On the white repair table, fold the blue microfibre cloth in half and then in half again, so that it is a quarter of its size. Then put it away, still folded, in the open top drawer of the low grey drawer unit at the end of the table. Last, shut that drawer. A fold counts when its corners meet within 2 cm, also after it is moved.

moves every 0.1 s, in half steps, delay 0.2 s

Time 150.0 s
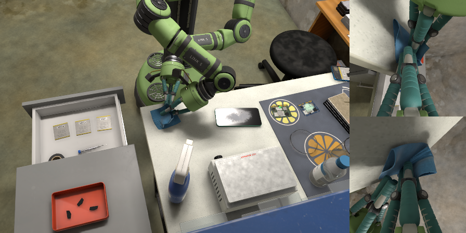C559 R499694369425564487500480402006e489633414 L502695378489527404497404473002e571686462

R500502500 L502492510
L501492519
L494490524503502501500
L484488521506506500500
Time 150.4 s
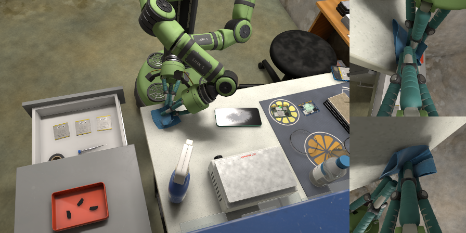C559 R500694369423563491500486401006e492634414 L502694378489527404497404473002e571686462

L467480504512512498500
L449474485518518495500e476464471
L445474467518518497500e473448457
L454480458515516499500e480440452
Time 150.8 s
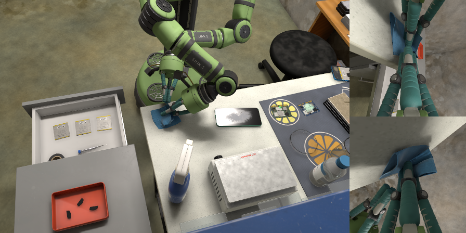C559 R500694369423563491500486401006e492634414 L500693382487530405496405470002e571687462

L471492453508510499500e486450463
R500500500 L486502456e491460471
L495514470502502499500e494478485
L500520483e498492494
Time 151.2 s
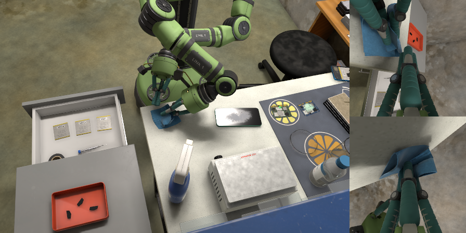C559 R500694369423563491500486401006e492634414 L491688375478540411490408462002e566677455

L500524494
L501524497e502498499
L500518500e503496497
hold
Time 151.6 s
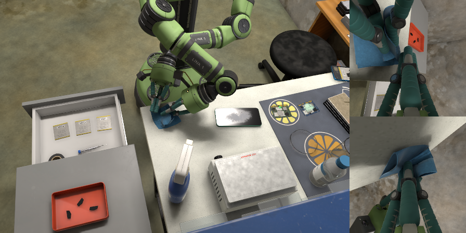C559 R500694369423563491500486401006e491634414 L490691370477540411490409461002e565674453

hold
hold
L500504500
R500500500500500500510 L500506500
R499494498497500499509 L500506500
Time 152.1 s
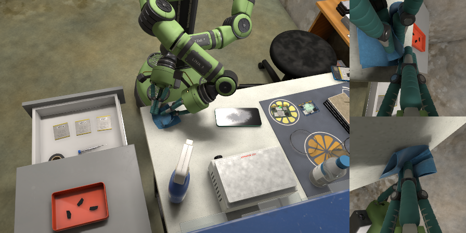C559 R500694369423563491500486401006e491634414 L490694371477540411490409461002e566674452

R499488498492500497521 L500504500
R499486498487498494500
R502484499483500494518
R506486504479500491500
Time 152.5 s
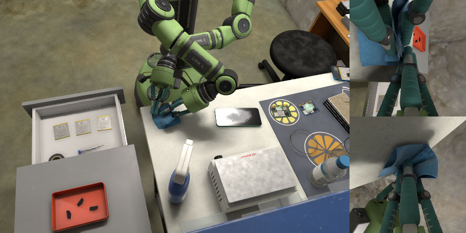C559 R500693369424564490500484401017e490633414 L490694371477540411490408461002e566674453

R513488506478500487500e480472497
R521492511479500484500e482474498
R531494514483502483500e487480501
R538494516492502479500
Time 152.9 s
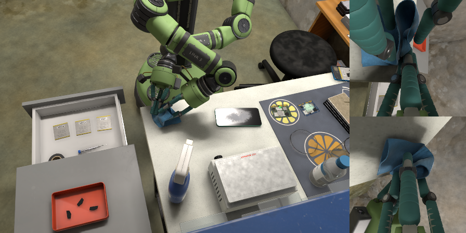C559 R501691369427566481499472404035e485629413 L490694371477540411490409461002e566674453

R540490515502500476500
R537482514510500470500
R533470513513500467500
R523458509514500465500
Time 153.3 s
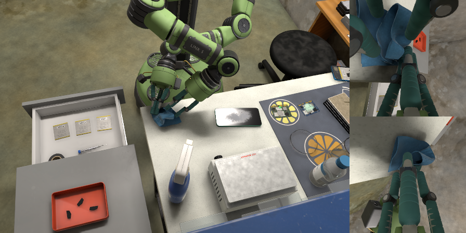C559 R507689372436573477495466406035e483626413 L490694370477540411490409461002e566674453

R513452506513500467500
R504464500509500477500
hold
R502498499501500497500
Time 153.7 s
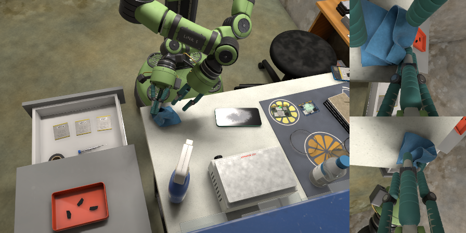C559 R512682373453587483488475404035e477622414 L490694371477540411490409461002e566674453

hold
hold
hold
L503494501
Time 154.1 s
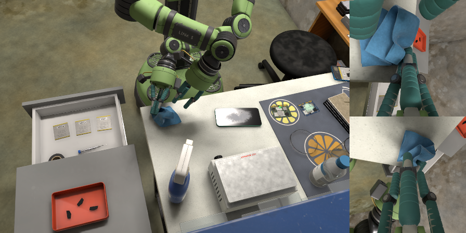C559 R512680373457589485487477403035e475621414 L490694371477540411490409461002e566674453

L508488503
L518486508
L528490511
L535494514
L537496518
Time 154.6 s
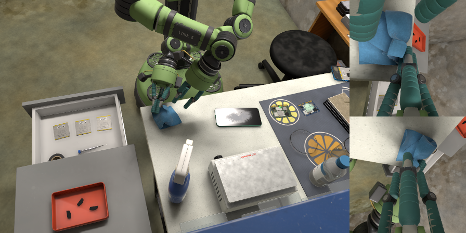C559 R512680373457589484487477403035e475621414 L492693371477540411490409461002e567674452

L532492533
R500500500499502498500 L527486548
R500502500500512494500 L526478557502504499500
R499504498499522487497 L532472561506510498500
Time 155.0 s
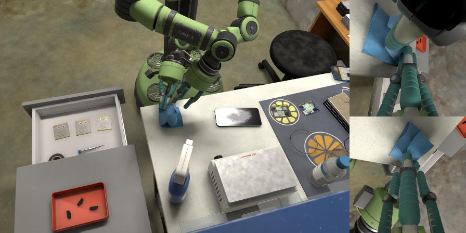C559 R512680373457589485487477403035e475621414 L498692375477540411490409461002e574677453

R499504496500532483500 L541466563513520495500
R500506494499536481495 L551460566519528493500
R500504494499536481500 L555456567520532490500e591472491
R500504494498536479500 L552458564520532490500
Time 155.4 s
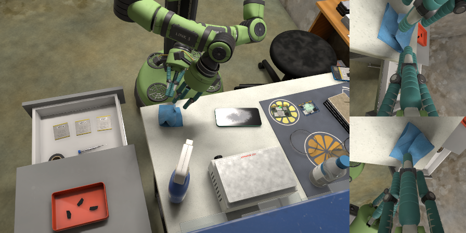C559 R512681373461592489475478406032e473622414 L504687386472544414486410458002e584680455

R500504496498536479500 L541466551516526492500
R500504496497538480496 L528478534511518496500
R499506496499538481500e481504501 L513488518506510498500
R500504494498536479500
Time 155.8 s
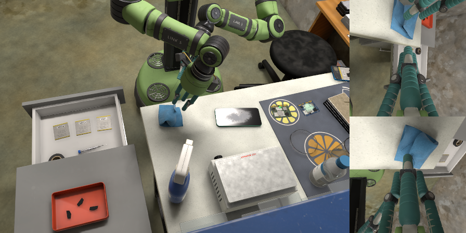C559 R512681372472596496451482415030e470624414 L513679397460555427473416452002e599675454

R500504494498536479500
R500504494497536480496
R500504494499536481500
R502504493499536481500
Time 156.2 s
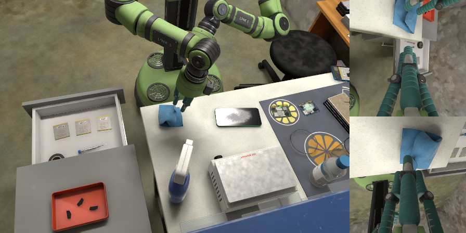C559 R512682371484599500430489429025e466625414 L515678399457557430470418451002e602674454

R502504493499534481500
R500504494497532482500
R499502496498520488500
R499500498500510494497
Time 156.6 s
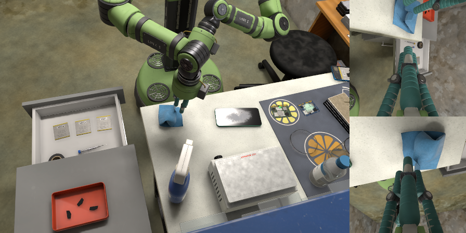C559 R512683370494600501417496445021e462627415 L515678399457557430470418451002e602674454

hold
hold
hold
L500500500
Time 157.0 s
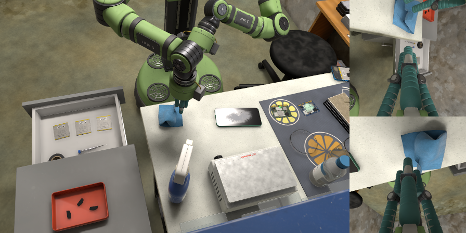C559 R512683369502600501411502455019e459628415 L515678399457557430470418451002e602674454

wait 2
R503504501500512500507
R504506500500526500514
R507508502500536500500e506498498
R508508499500538500507e503496501
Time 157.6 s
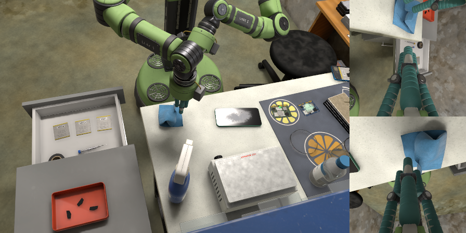C559 R512683369502600501410502457024e459628415 L515678399457557430470418451002e602674454

R508508499498540501500
R506508500498538501503
R505512502500530500500
R504518500500522500500
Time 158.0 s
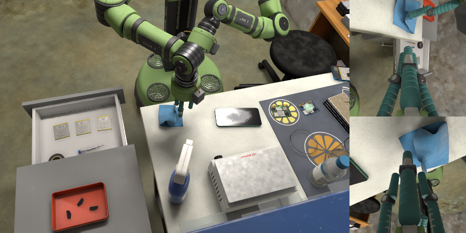C559 R513685369502600500402502479040e460628415 L515678399457557430470418451002e602674454

R503524501500512500500
R502530499
R500532500
R500532500
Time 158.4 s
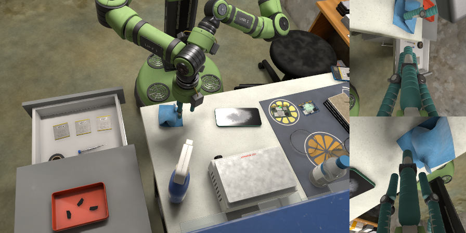C559 R514688369502600500400502495043e460629415 L515678399457557430470418451002e602674454

R500530500
R500526500
R500516500
R498508501
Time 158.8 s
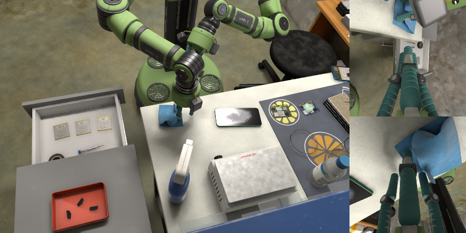C559 R514694369502600500400502495043e460632415 L515678399457557430470418451002e602674454

R489502498500498500500
R475502497500496500500
R457502495502492499500
R446502493502490499500
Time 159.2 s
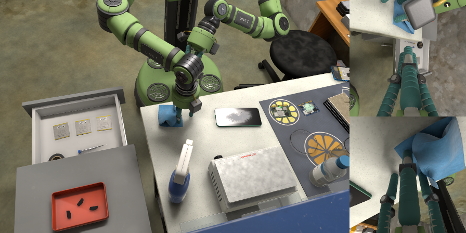C559 R514695369502600500400502495043e460633415 L515678400457557430470418452002e602674454

R439502491500488500500e459496511
R436502490500488500500e458494514
R436502490500488500500
R436502490502488499500
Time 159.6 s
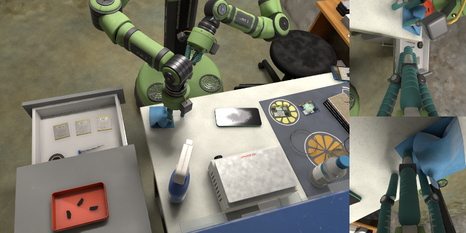C559 R506695368502600500401502489043e454633417 L515678399457557430470418452002e602674454

R438502489500488500500
R439502491500490500500
R448502492501490502500
R459502494
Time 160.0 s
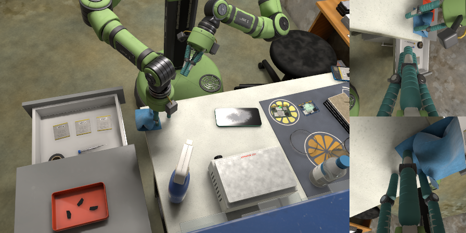C559 R494695367502600500402502481043e447632419 L515678399457557430470418452002e602674454

R477502496500496500500
hold
hold
R502502499
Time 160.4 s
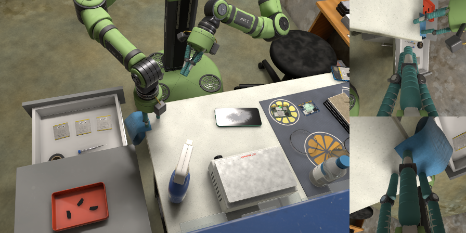C559 R486695366501600500403501477043e443633421 L515678399457557430470418451002e602674454

R511502502
R523502504
R538502509
R550502513
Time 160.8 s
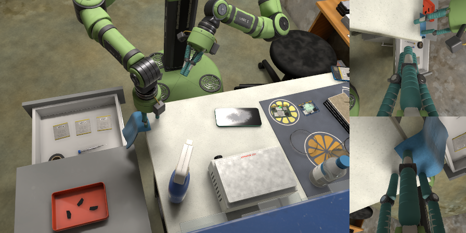C559 R486695366502600500403502477043e443633421 L515678399457557430470418451002e602674454

R557502515e527496487
R560502516e529496487
R560502516e531496486
R558502517e530500489
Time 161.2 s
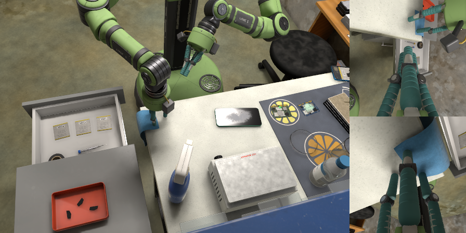C559 R494695368502600500403501477043e447633420 L515678399457557430470418452002e602674454

R557502515e534500487
R554502514
R547502512
R536500510
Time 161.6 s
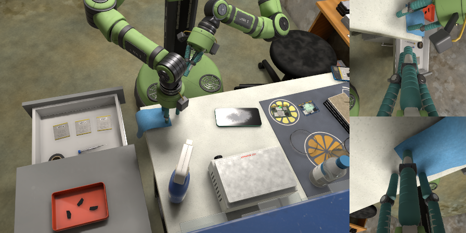C559 R504695370501600500403501477043e452632417 L515678399457557430470418451002e602674454

R521490505
R510474503
R499454496500496500500
R488444490500492500500
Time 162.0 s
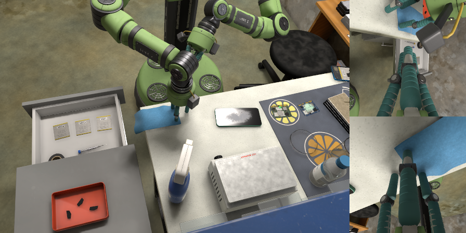C559 R511695372501600500403501476043e456632416 L515678399457557430470418451002e602674454

R474452476500480500500
R461472466498468501500
R452486458498458501500
R449490455499456503503
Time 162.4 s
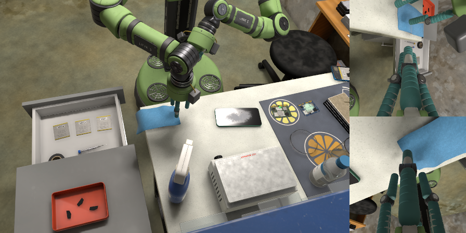C559 R510686370501600500404501471043e456629416 L515678399457557430470418452002e602674454

R446490454499456503500
R449492455498458501500
R456494463496462501500
R465496470498470501500
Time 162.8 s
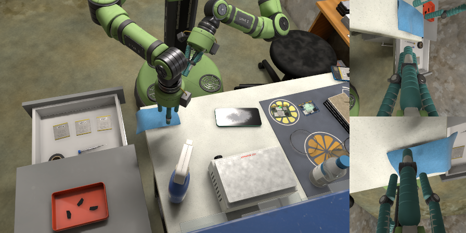C559 R500684362501600500415500447046e455628416 L515678399457557430470418451002e602674454

hold
R493498492
R499500498498498501500e500490500
R500500500e498490501
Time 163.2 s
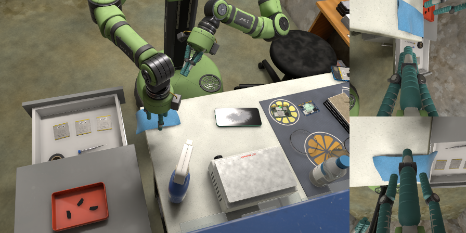C559 R493683357501600499427500432046e455628416 L515678399457557430470418451002e602674454

Re498492501
hold
hold
R497512499500502500500
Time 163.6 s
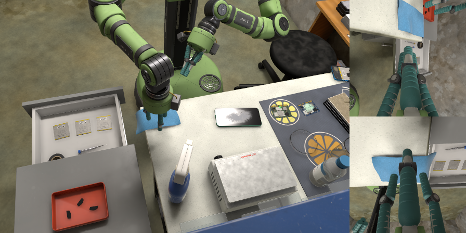C559 R493683357500600498428499431046e455627417 L515678399457557430470418451002e602674454

R497526497
R495542498500504500500
R495546498500504500500
R496544500
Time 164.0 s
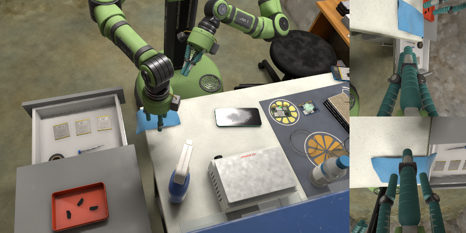C559 R493685357500600498427499431046e455628417 L515678399457557430470418451002e602674454

R497534499
R499528498
R499522498
R500516500
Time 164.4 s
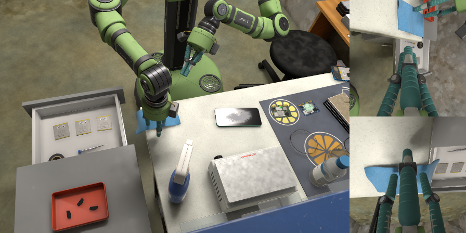C559 R493692356500600498426499433046e455632416 L515678399457557430470418451002e602674454

R500508500500500500490
R501502504500500500490
R500500506500500500490
R498502507500500500490
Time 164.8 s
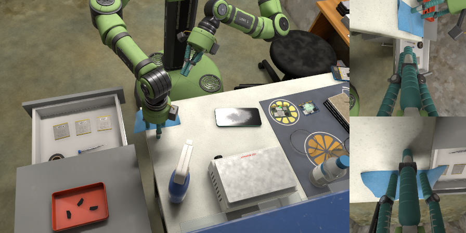C559 R492696356500600498426499433045e455633416 L515678399457557430470418451002e602674454

R497502508500500500490
R497502508500500500490
R498502507500500500490
R498504507500500500492
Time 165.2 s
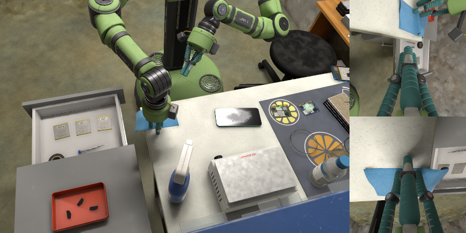C559 R492696357500600498426499433025e454633417 L515678399457557430470418451002e602674454

R498504507500500500492
hold
hold
hold
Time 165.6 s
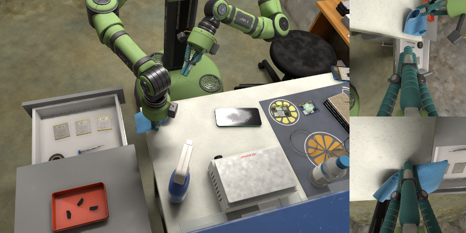C559 R492696358500600498426499433006e452633417 L515678399457557430470418451002e602674454

hold
hold
hold
hold
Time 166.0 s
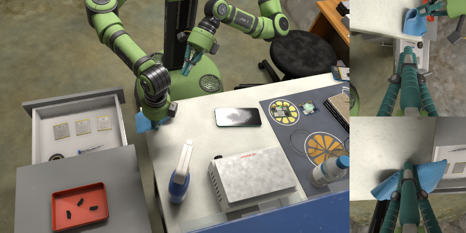C559 R492696359500600498426499433006e452633418 L515678399457557430470418451002e602674454

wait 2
R500492500
R500482500
R500464500
R502450499
R504438500
R509432501
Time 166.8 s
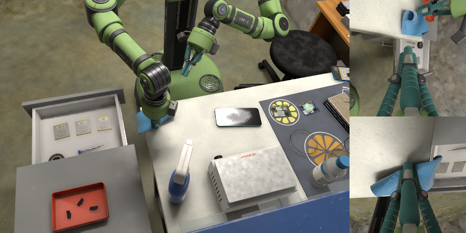C559 R492693359500600498426499433006e452632418 L515678399457557430470418451002e602674454

R511430502
R512428504
R512428504e513460499
R510432505
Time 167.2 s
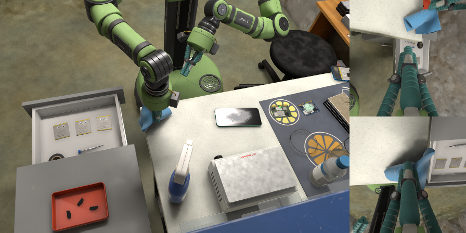C559 R493681359501600498426499433006e453627417 L515678399457557430470418451002e602674454

R510446503
R507462502
hold
R500492500
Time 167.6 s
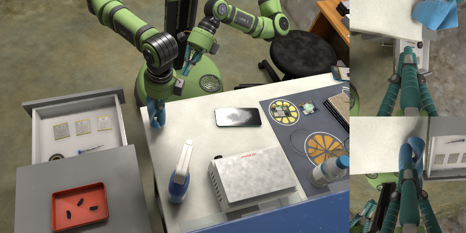C559 R495669360500600498426499433006e455621418 L515678399457557430470418452002e602674454

hold
R500500500
hold
hold
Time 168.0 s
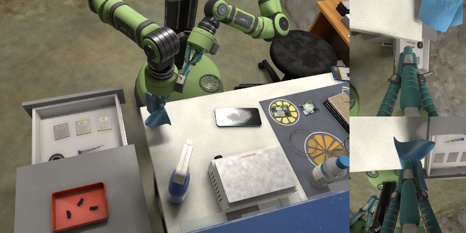C559 R495666360500600498426499433006e455620417 L515678399457557430470418451002e602674454

hold
hold
hold
hold
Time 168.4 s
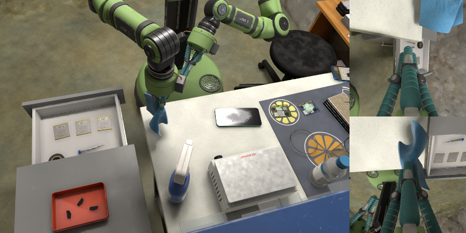C559 R496666360500600498426499433006e455620417 L515678399457557430470418451002e602674454

hold
hold
hold
hold
